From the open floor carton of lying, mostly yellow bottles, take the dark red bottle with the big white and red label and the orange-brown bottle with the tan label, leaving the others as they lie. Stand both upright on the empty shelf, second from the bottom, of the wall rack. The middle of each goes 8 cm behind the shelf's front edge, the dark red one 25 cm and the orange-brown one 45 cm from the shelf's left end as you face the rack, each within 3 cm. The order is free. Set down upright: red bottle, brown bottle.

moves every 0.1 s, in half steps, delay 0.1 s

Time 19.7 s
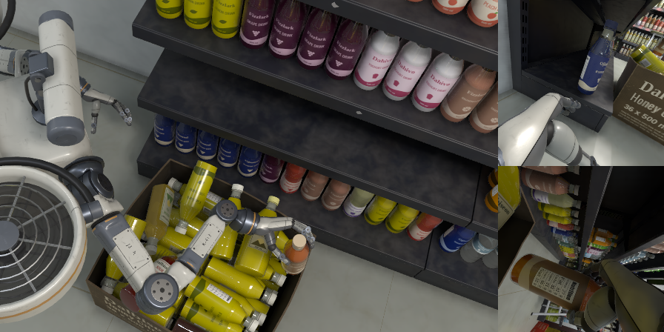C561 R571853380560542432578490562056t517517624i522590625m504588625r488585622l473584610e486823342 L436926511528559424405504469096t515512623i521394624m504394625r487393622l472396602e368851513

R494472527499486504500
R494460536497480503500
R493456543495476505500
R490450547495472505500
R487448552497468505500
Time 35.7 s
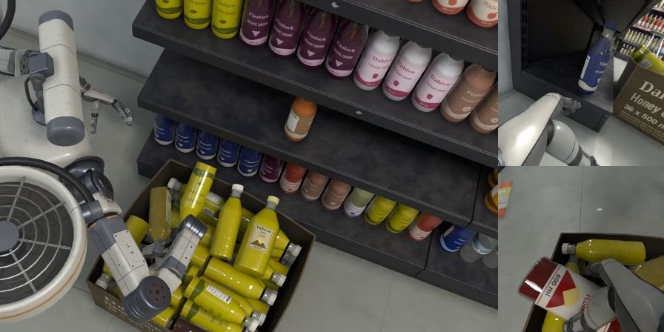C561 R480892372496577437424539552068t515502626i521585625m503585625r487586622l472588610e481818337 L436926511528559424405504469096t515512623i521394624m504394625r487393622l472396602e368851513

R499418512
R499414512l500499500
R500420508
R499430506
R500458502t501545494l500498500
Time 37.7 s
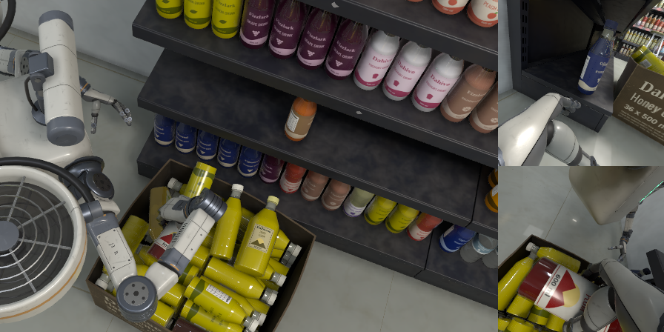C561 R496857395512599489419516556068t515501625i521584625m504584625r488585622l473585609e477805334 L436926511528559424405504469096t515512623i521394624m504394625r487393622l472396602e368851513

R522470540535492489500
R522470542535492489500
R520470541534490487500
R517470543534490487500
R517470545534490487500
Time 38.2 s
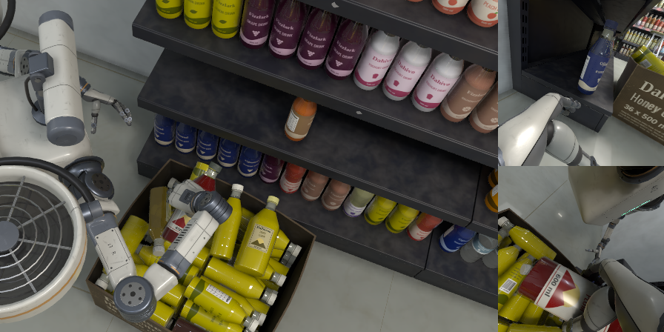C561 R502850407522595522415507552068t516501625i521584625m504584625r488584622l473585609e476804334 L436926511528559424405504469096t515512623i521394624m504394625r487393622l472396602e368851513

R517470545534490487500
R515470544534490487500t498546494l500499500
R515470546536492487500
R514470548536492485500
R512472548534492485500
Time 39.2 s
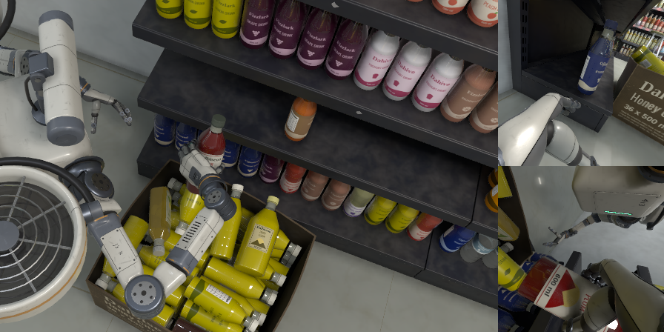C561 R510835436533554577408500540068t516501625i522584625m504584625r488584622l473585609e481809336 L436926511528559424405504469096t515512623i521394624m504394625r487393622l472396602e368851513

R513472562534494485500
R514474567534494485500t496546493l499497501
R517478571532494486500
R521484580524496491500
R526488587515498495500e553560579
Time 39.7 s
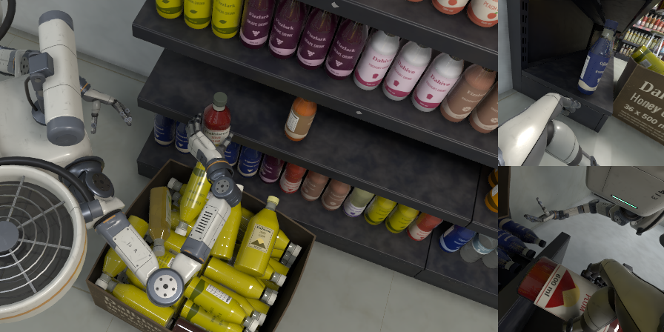C561 R515828455534524591406500535068t516501625i521584625m504584625r488584622l473585609e490820345 L436926511528559424405504469096t515512623i521394624m504394625r487393622l472396602e368851513

R528494586e550542582
R528496580l500498500e545520577
R527496573e538510572
R524498567e529506564
R520500558e523502556
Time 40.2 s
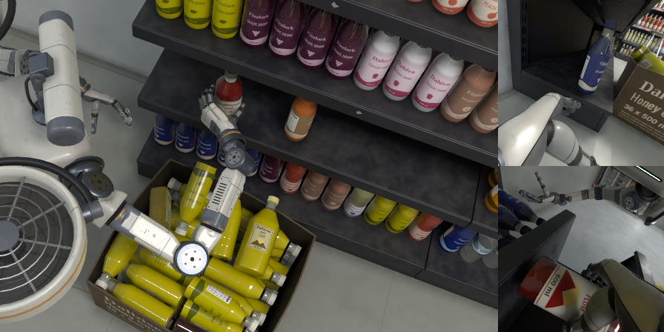C561 R522827477533520592406500534068t516501625i521584625m504584625r488584622l473585609e503830366 L436926511528559424405504469096t515512623i521394624m504394625r487393622l472396602e368851513

R518502547e517502547
R514506538e510504537
R510514529e506506530
R508516518t495546493l500497501e502506519
R506516511e500506510
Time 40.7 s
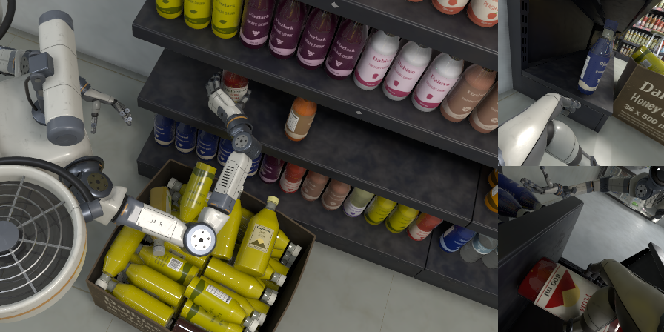C561 R526830489533520592406500534068t516501625i521584625m504584625r488584622l473585609e507831378 L436926511528559424405504469096t515512623i521394624m504394625r487393622l472396602e368851513

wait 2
Rl500498500
R500502500
R500504500t497535497i500480497m500489498r501494499l500499500
Rt499512501i500493500m500496500r500498500
Rt500499500i500501500m500501500r500501500l500501500
Rt500497500i500503500m500503500r500503500l500504500
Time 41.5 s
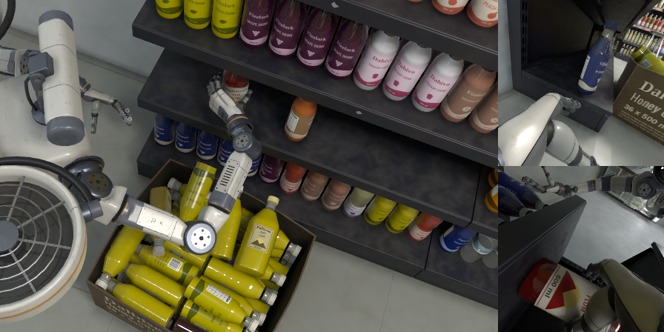C561 R527831490533519592406500534070t514499625i521584625m504584626r488585622l473585609e507832380 L436926511528559424405504469096t515512623i521394624m504394625r487393622l472396602e368851513

Rt500496500i500505500m500505500r500505500l501503500
Rt500491498i500519499m500517499r500514500l500511496
Rt501490498i500515500m500515500l499512495
Rt501493498r500510500l499509496
Rt501500500m500502500l500505498
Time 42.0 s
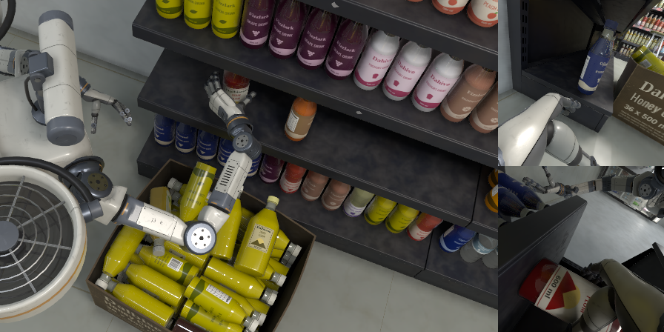C561 R527831490533520592406500534096t515487623i521603625m504601625r488599622l472599605e507832380 L436926511528559424405504469096t515512623i521394624m504394625r487393622l472396602e368851513

Rt500505502l500501500
R498500498t500501500i500504499m500504500r500505500l500504498
R494498482
R487496464
R482496449
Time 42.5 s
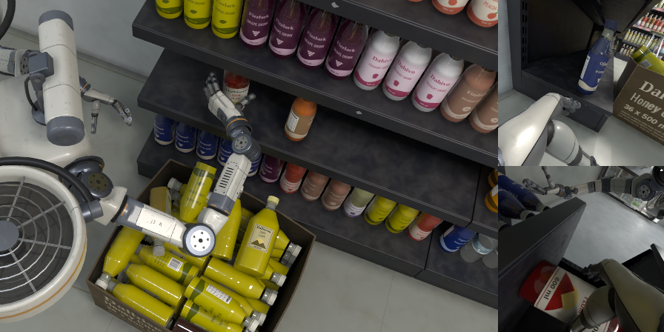C561 R526831487533520592406500534096t515488623i521605625m504605625r487606622l472604602e506832378 L436926511528559424405504469096t515512623i521394624m504394625r487393622l472396602e368851513

R477496438
R473496427
R472496422e466484423
R473498427
R476500433
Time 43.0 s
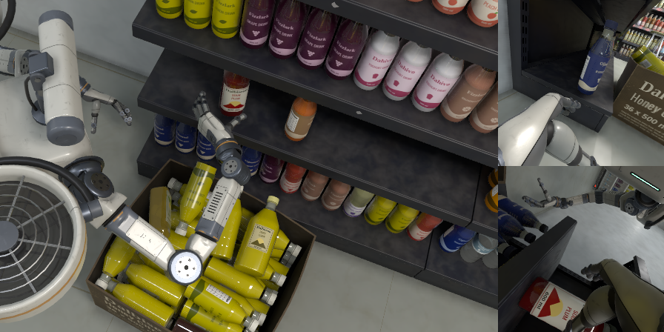C561 R519830468534520592406500534096t515488623i521605625m504606625r487607622l472605602e500831361 L436926511528559424405504469096t515512623i521394624m504394625r487393622l472396602e368851513

R479500444e463496451
R483500453e468504467
R491500474e481502482
Re495498495
R500500500
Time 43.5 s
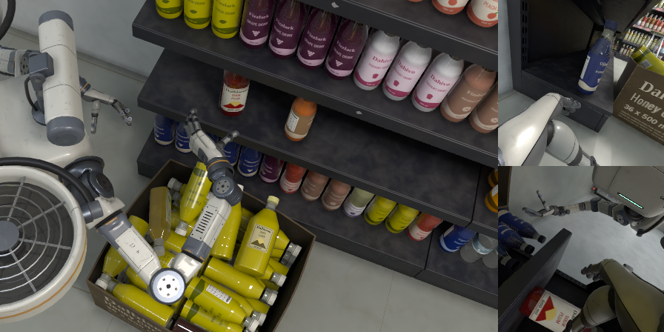C561 R515830457534520592406500534096t515488623i521605625m504606625r487607622l472605602e491829349 L436926511528559424405504469096t515512623i521394624m504394625r487393622l472396602e368851513

hold
E500498
E500481
E500453
E500427
E500417
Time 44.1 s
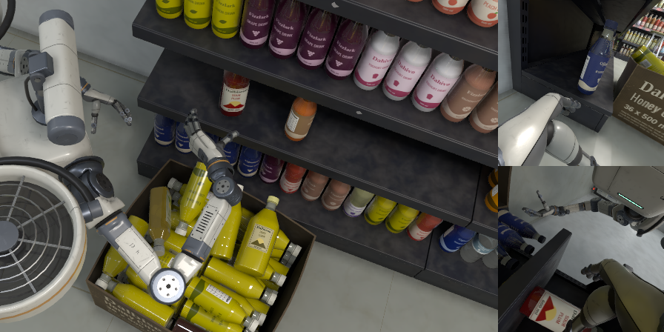C561 R515830457534520592406500534096t515488623i521605625m504606625r487607622l472605602e491829349 L436926511528559424405504469096t515512623i521394624m504394625r487393622l472396602e368851513

E500431
hold
hold
hold
hold
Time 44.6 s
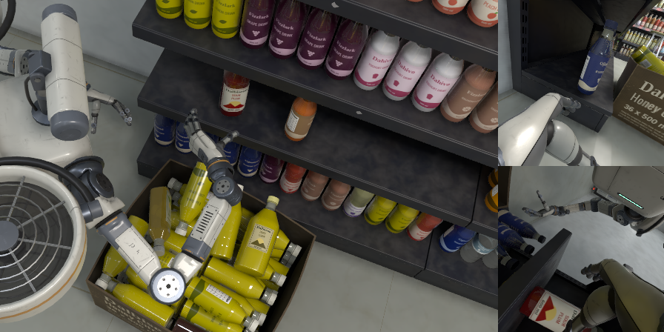C561 R515830457534520592406500534096t515488623i521605625m504606625r487607622l472605602e491829349 L436926511528559424405504469096t515512623i521394624m504394625r487393622l472396602e368851513

hold
hold
hold
hold
hold
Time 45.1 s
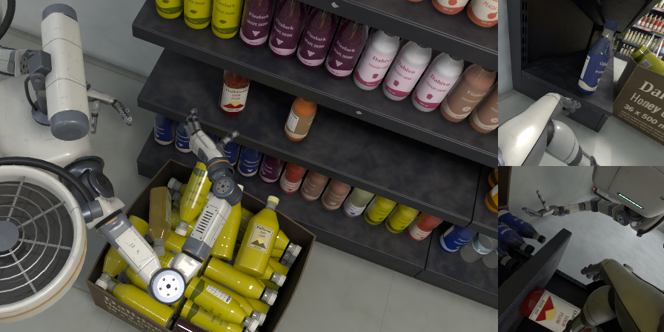C561 R515830457533520592406500534096t515488623i521605625m504606625r487607622l472605602e491829349 L436926511528559424405504469096t515512623i521394624m504394625r487393622l472396602e368851513

hold
hold
hold
hold
hold
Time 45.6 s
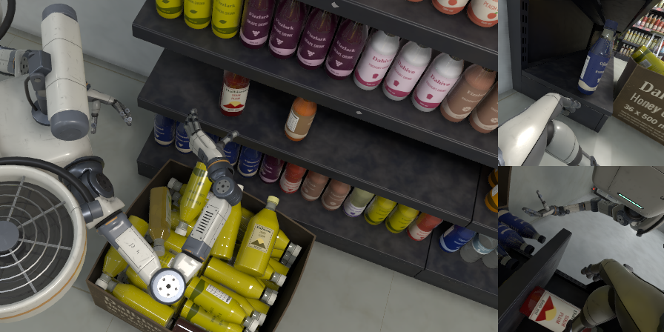C561 R515830457533520592406500534096t515488623i521605625m504606625r487607622l472605602e491829349 L436926511528559424405504469096t515512623i521394624m504394625r487393622l472396602e368851513

done
